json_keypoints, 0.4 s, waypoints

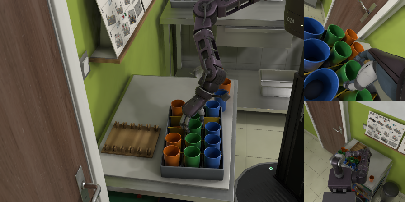R 550 0 103, 0 0 -100, 100 7 0, 47, tips 13 9 104, 20 68 105, 5 69 105, -8 34 48, -18 34 43. Base. Camera 1060 858 934, -31 -75 -58, -90 43 -7
{"arm": {"points": [550.1, 0.2, 222.6, 516.2, -1.9, 102.7, 583.2, 2.7, 102.5], "thumb": [12.9, 8.8, 104.5], "index": [20.4, 68.1, 105.2], "middle": [5.1, 68.9, 104.9], "ring": [-8.3, 34.3, 47.8], "little": [-17.9, 34.5, 43.3]}, "base": [0.0, 0.0, 0.000]}

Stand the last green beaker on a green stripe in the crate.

{"arm": {"points": [549.9, 0.0, 214.7, 523.9, -1.4, 94.7, 575.9, 2.2, 94.7], "thumb": [13.7, 23.4, 102.6], "index": [19.7, 60.0, 104.4], "middle": [5.0, 60.7, 103.3], "ring": [-8.3, 34.5, 47.6], "little": [-17.6, 34.5, 43.3]}}
